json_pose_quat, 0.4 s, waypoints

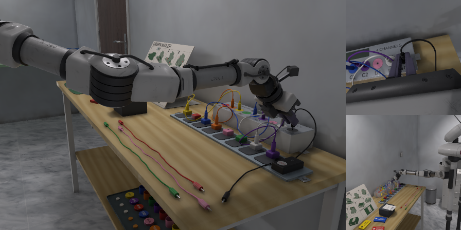R 1051 -23 92, 69 19 -70, 28 -96 1, 11. Base. Camera 537 -773 368, 20 93 -30, 98 -21 0
{"arm": {"position": [1.051, -0.023, 0.092], "rotation": [0.049, -0.911, -0.134, -0.387], "gripper": 0.011}, "base": [0.000, 0.000, 0.000]}

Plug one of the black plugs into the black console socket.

{"arm": {"position": [1.051, -0.022, 0.068], "rotation": [0.044, -0.917, -0.136, -0.373], "gripper": 0.000}, "base": [0.001, 0.000, 0.000]}
